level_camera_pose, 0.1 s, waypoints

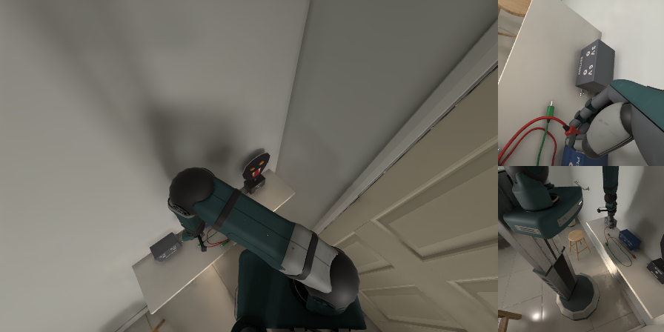R -238 912 254, 32 91 25, -93 35 -9, 8, tips 15 33 124, 21 55 126, 5 57 125. Base. Camera 1029, 0 81 59, 100 0 0
R440728314532591525407535491008t500500500i500500500m500500500 B500500500

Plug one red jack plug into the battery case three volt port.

R428730302531590531412540474000t502515496i500490497m500495498 B501500500
